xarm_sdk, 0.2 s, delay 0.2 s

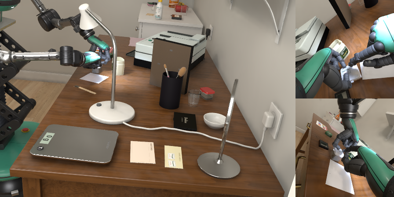R 510 -177 29, 24 44 -86, 40 77 50, 0, tips 33 78 95, 29 110 121, 5 40 64, -10 37 59, -22 38 55. L 533 -93 33, 3 -11 -99, -100 6 -4, 11, tips 16 -23 106, 19 -54 108, 6 -44 66, -10 -41 59, -22 -41 54. Base. Camera 703 -1548 529, 4 91 -41, 100 0 9
right.set_servo_cartesian([509.9, -176.8, 28.8, 149.8, 0.4, 152.3])
right.set_gripper_position(0)
right.move_thumb(32.7, 78.1, 94.7)
right.move_index(28.8, 110.1, 121.1)
right.move_middle(5.3, 40.0, 64.2)
right.move_ring(-9.8, 37.4, 58.8)
right.move_little(-21.9, 37.8, 54.8)
left.set_servo_cartesian([533.3, -93.0, 33.2, -178.0, -6.2, -93.6])
left.set_gripper_position(98)
left.move_thumb(16.4, -23.3, 106.5)
left.move_index(18.9, -54.4, 108.0)
left.move_middle(6.3, -44.3, 66.2)
left.move_ring(-10.4, -41.3, 59.5)
left.move_little(-21.8, -40.7, 54.0)
base.move(0.0, 0.0, 0.0)

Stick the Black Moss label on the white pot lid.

right.set_servo_cartesian([511.4, -169.2, 25.4, 149.8, 0.4, 152.3])
right.move_thumb(33.1, 77.9, 95.2)
right.move_index(28.4, 110.8, 121.3)
right.move_middle(5.3, 39.9, 64.2)
right.move_ring(-9.8, 37.4, 58.5)
right.move_little(-21.7, 37.8, 54.8)
left.set_servo_cartesian([533.5, -93.0, 32.3, -177.9, -6.2, -93.6])
left.set_gripper_position(72)
left.move_thumb(16.1, -24.7, 106.0)
left.move_index(19.8, -51.2, 105.9)
left.move_middle(6.3, -44.4, 66.2)
left.move_ring(-10.6, -41.6, 59.3)
left.move_little(-21.1, -39.8, 54.7)
